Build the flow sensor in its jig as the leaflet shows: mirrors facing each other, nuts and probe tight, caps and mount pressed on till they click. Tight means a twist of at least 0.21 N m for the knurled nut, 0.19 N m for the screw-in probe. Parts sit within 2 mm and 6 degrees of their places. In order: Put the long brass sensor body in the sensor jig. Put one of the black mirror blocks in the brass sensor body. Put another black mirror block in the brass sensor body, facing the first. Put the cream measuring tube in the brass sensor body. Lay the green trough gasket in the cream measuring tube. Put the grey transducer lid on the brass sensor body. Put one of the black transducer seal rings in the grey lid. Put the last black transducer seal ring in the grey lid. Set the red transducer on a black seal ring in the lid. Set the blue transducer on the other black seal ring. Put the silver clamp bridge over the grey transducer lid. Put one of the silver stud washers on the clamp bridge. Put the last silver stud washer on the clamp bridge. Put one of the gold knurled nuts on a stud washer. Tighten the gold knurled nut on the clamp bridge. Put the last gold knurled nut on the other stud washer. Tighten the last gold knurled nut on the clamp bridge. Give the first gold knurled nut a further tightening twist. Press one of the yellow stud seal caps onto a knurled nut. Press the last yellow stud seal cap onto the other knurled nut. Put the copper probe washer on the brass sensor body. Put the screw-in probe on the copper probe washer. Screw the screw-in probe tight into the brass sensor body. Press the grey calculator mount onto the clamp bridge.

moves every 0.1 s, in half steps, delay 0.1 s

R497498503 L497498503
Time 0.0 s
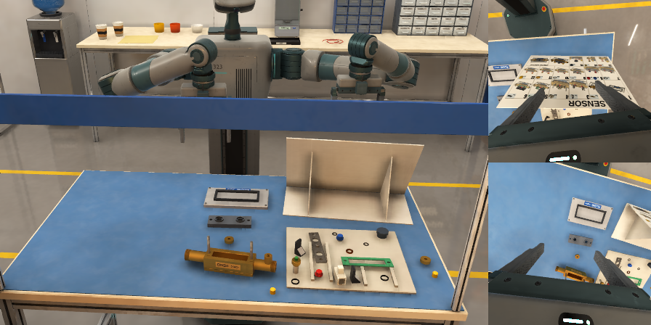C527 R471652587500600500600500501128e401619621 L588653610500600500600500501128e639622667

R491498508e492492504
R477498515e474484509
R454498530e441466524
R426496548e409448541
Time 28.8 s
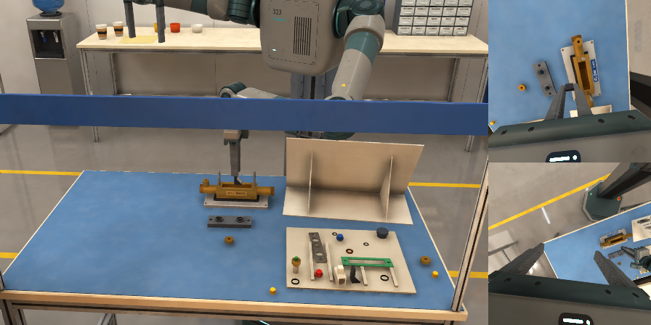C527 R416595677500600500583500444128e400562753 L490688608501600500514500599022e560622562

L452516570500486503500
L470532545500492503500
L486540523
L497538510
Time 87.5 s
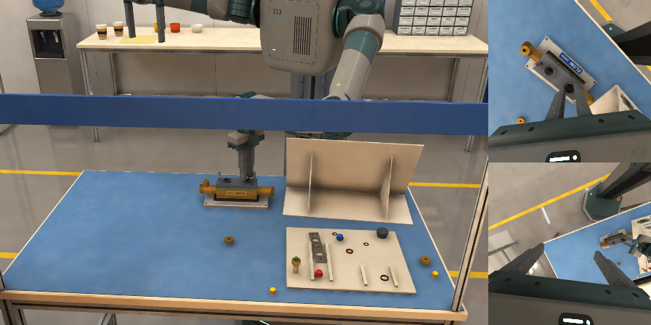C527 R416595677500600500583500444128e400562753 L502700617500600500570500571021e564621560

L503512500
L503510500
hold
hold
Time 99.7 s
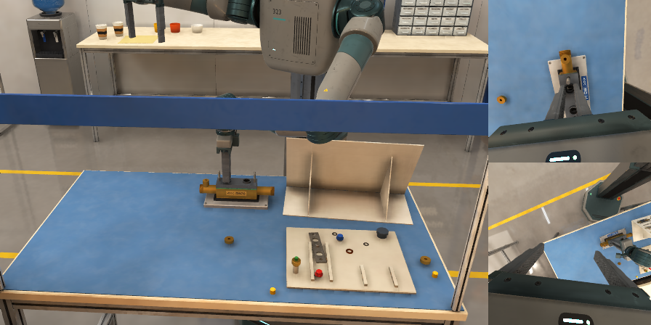C527 R416595677500600500583500444128e400562753 L485702618500600500508500600021e554628569

L502498504
hold
hold
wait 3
L502498501500500500507
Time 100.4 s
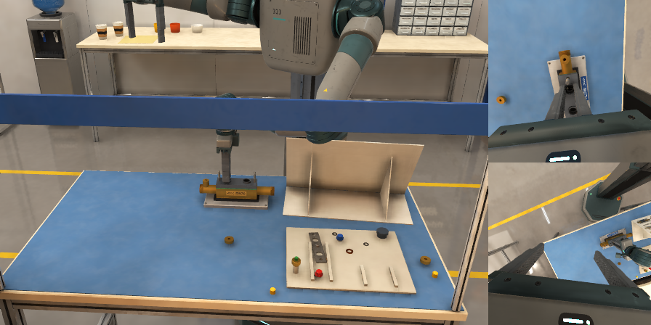C527 R416595677500600500583500444128e400562753 L485702618500600500508500600021e554628569

hold
hold
hold
L504492498
L505478497
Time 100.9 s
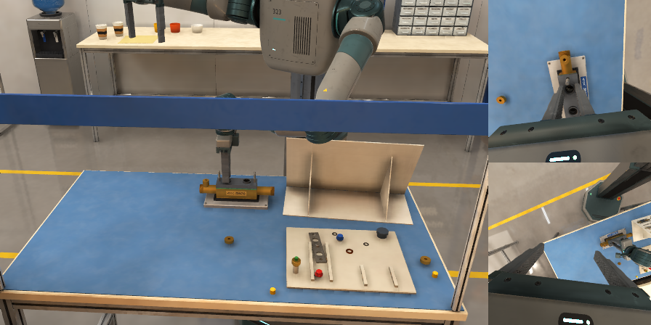C527 R416595677500600500583500444128e400562753 L485702618501600500508500600028e554628569

L514468483
L528464461
L546472432500500500503
L561484408
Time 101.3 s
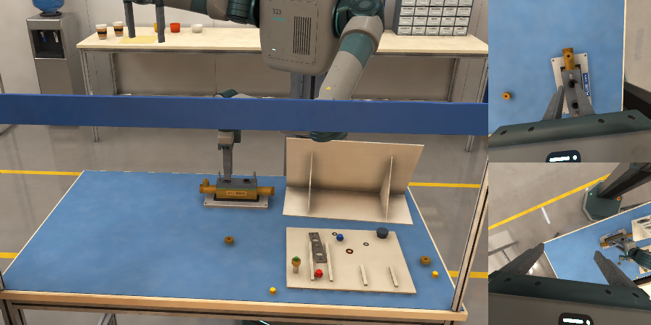C527 R416595678500600500583500444128e400562753 L488697613500600500508500600029e558625564

L570498392500500500497
L573506384
L575510383
L575510383e606468458
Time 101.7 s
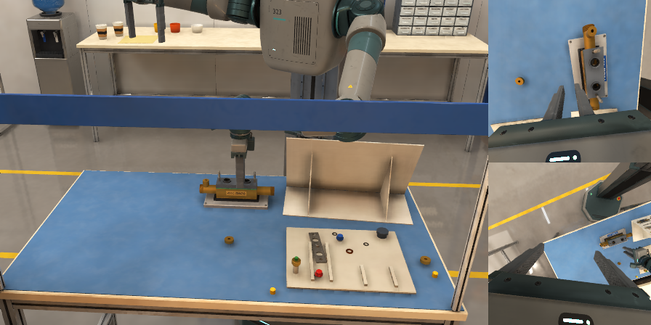C527 R416595677500600500583500444128e400562753 L500697593500600500508500600026e576621555

L576510384
L576510381
L578512382
L576512381
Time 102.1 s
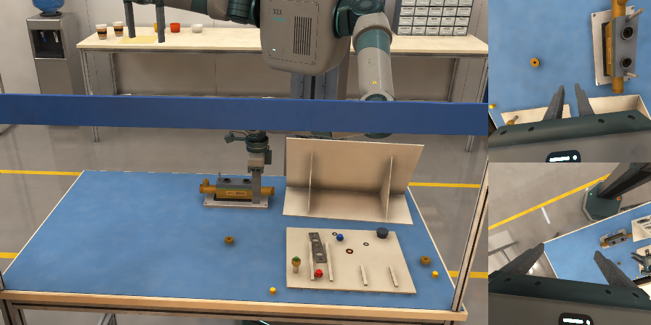C527 R416595677500600500583500444128e400562753 L513699573500600500508500600026e593616550

L575512383
L576510381
L575510383
L575510383499500502500
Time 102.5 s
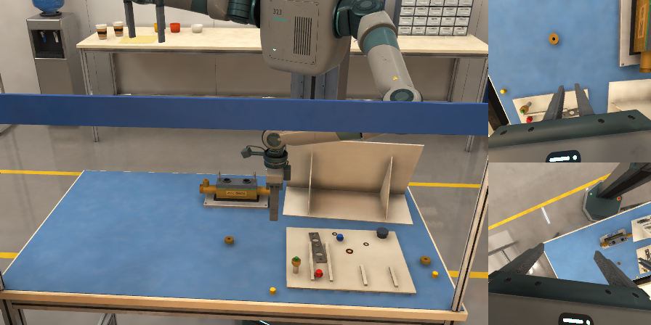C527 R416595677500600500583500444128e401562753 L525702553500600500508500600026e607612549

L576512381
L576512381e548480499
L575512383e540480499
L573512384
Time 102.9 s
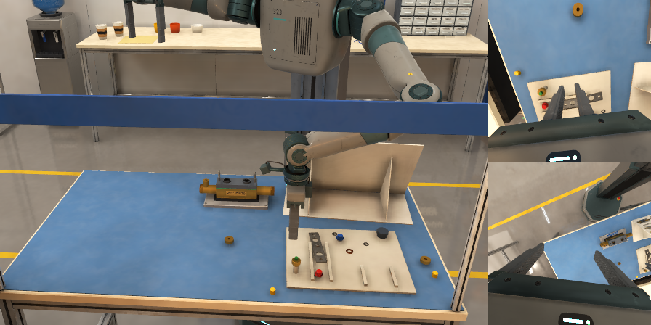C527 R416595677500600500583500444128e401562753 L538704532500600500508500600026e617608548

L570516392
L561522405
L550526427
L534530450
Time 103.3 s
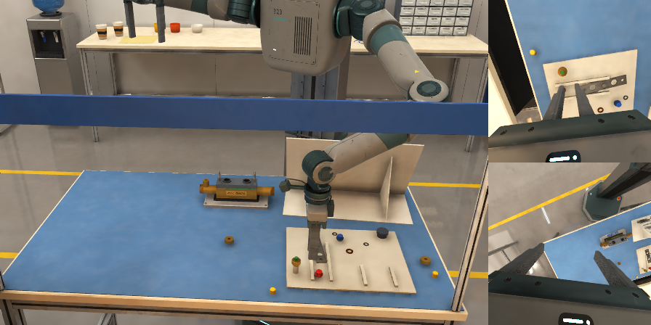C527 R416595677500600500583500444128e401562753 L548708515500600500508500600026e620608549

L520526470
L510520488
L505512497
L503506500
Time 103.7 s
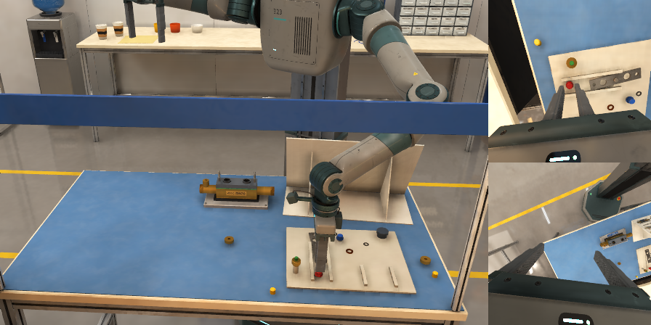C527 R416595677500600500583500444128e401562753 L551712512500600500508500600026e619609549

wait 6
L500498503
hold
hold
L500508503
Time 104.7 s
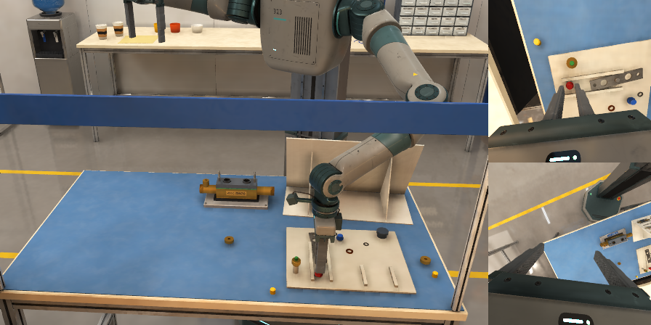C527 R416595677500600500583500444128e401562753 L551712512500600500508500600026e619610549

L500518503
L500524503
L500522503
L502514501
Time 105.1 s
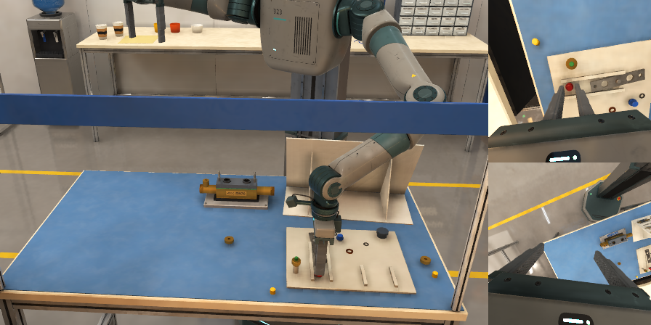C527 R416595677500600500583500444128e401562753 L550715512500600500508500600026e618611550

L502508501
hold
hold
L502498501
